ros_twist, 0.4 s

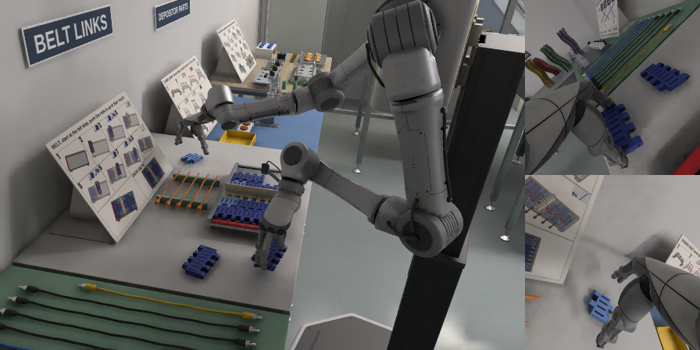R 745 -79 56, 4 -1 -100, 99 -15 4, 104, tips 9 -10 133, 26 112 135, 7 113 135, -11 43 71. L 263 297 51, -1 3 -100, 4 -100 -3, 96, tips 9 6 134, 26 -107 136, 7 -106 136, -11 -47 60. Base. Camera -55 1087 729, 36 -80 -48, -90 -44 6

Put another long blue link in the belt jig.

right_twist: {linear: {x: 0.000, y: 0.000, z: 0.000}, angular: {x: 0.00, y: 0.00, z: 0.00}}
right_gripper: {position: 0.104}
right_thumb: {thumb_x: 0.000, thumb_y: 0.000, thumb_z: 0.000}
right_index: {index_x: 0.000, index_y: 0.000, index_z: 0.000}
right_middle: {middle_x: 0.000, middle_y: 0.000, middle_z: 0.000}
right_ring: {ring_x: 0.000, ring_y: 0.000, ring_z: 0.000}
left_twist: {linear: {x: -0.080, y: -0.112, z: 0.037}, angular: {x: 0.00, y: -0.02, z: -0.67}}
left_gripper: {position: 0.081}
left_thumb: {thumb_x: 0.000, thumb_y: 0.000, thumb_z: 0.000}
left_index: {index_x: 0.000, index_y: 0.000, index_z: 0.000}
left_middle: {middle_x: 0.000, middle_y: 0.000, middle_z: 0.000}
left_ring: {ring_x: 0.000, ring_y: 0.000, ring_z: 0.000}
cmd_vel: {linear: {x: 0.000, y: 0.000}, angular: {z: 0.000}}
